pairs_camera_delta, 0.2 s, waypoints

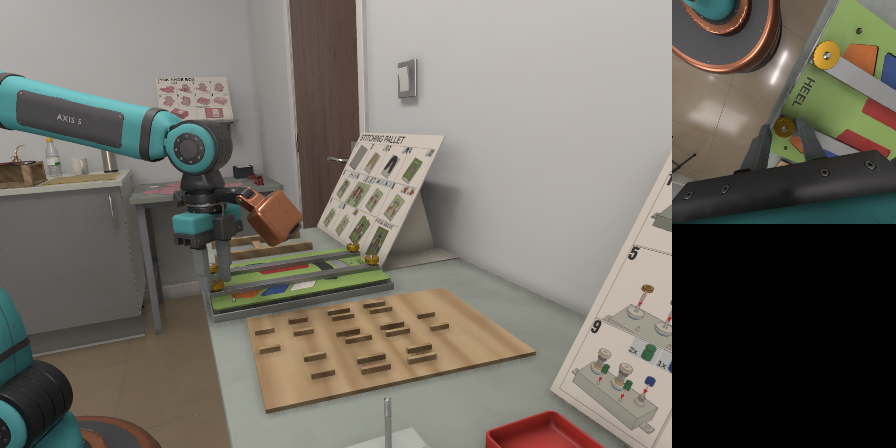R -207 94 750, 4 97 24, 50 -23 84, 36. Camera 310, -4 -97 -24

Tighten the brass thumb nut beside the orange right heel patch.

position x=+0 y=+0 z=+0
